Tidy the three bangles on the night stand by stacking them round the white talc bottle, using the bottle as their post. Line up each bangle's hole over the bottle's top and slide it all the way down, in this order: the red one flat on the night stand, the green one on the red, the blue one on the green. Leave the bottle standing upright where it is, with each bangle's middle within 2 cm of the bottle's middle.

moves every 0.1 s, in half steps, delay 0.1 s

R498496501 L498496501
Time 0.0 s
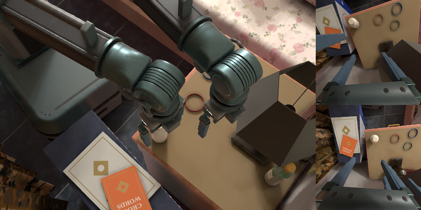C569 R499688307500600500579500561080e479625322 L531688312500600500579500561080e516625332

R492496498495500496500 L497496509496502498500
R481496494489498491500 L496496522490504492500
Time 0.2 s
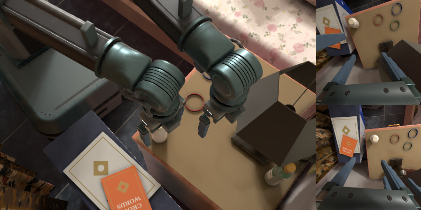C569 R499688307501600499579500561080e478625322 L531688312500600499579500561080e516625332

R468492488481496484500 L493492536485506489500
R460488484476496480500 L490490546480506485500
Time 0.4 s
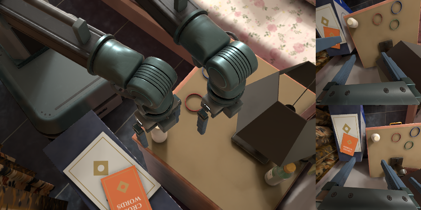C569 R496688306506600493578500562080e472625325 L531688315504600494581500559080e513625339

R456484482473496478500 L491488550477508484500
R457478483473496478500 L492484552476508483500
